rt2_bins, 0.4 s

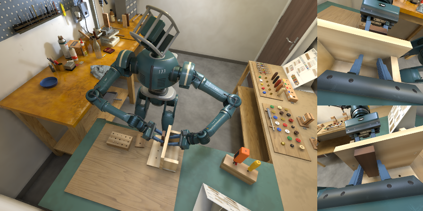R 400 155 121, -3 87 -50, 100 3 0, 39. L 399 212 113, 3 -82 -57, -100 -3 0, 40. Base. Camera 904 228 978, -66 -14 -74, -27 96 5

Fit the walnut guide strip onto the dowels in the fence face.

0 128 126 127 129 128 128 127 128 128 128 128 128 128 162 128 128 128
